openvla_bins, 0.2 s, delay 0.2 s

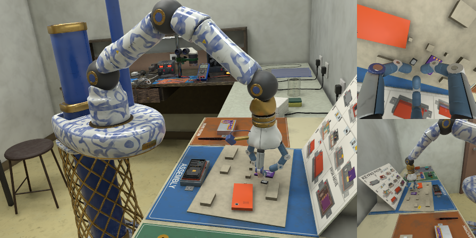R 242 148 857, 13 92 38, 46 -39 79, 21, tips 0 -19 132, 15 9 132, -16 9 132. Base. Camera 474, -10 -94 -32

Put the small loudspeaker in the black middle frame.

128 129 128 126 127 129 25 128 127 129 130 129 130 127 129 130 128 128 128
